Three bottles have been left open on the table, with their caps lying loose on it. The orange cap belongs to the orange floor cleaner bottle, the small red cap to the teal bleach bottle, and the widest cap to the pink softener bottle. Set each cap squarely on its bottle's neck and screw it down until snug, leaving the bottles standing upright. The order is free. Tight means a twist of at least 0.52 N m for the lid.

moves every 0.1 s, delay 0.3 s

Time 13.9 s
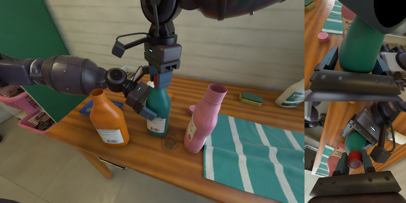C543 R505545316500600500457500590056e579474278 L507571316583542464460500408094e386533315

R500486500 L488494505
R501473501500498500514e507496495 L475488511
R511467505500488500500e515501495 L464482515
R524471511500475500500e522504494 L462482516
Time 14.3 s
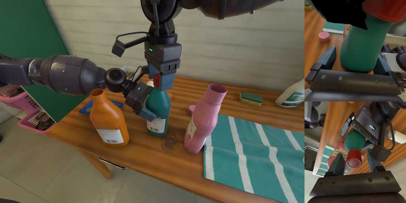C543 R505541316500600500458500591067e579473278 L504569317583542464461500408094e384532314

R536484517499464500500 L470486513
R539494520499458500500 L481491509
R539505520500456500500 L492496504
R537511518500455500500
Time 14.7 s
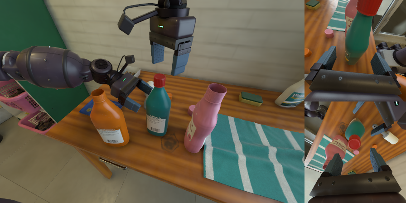C543 R514532321500600500432500573074e587475276 L491564323583542465461500408094e375525306

R532519515500455500500
R528525514500455500500e518523501 L500500500
R525533512500454500500e516525502
R523538511500454500500e515527502
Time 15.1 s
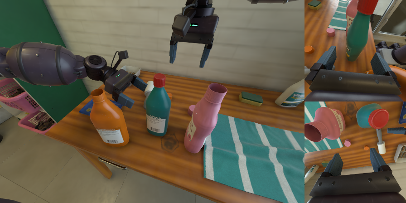C543 R530537329500600500401500511074e598484276 L489562324583542465461500408094e374524305

R522541511500455500500e513529503
R522541511500455500500e512528502 L500500500
R522541510500455500500e511527501
R521541510500455500500
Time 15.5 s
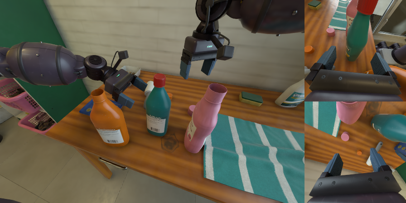C543 R538550333500600500410500456074e604495276 L489562324583542464461500408094e374524305

R520542510500455500500
R519545509500455500500
R514550506500459500500
R508550503500466500500
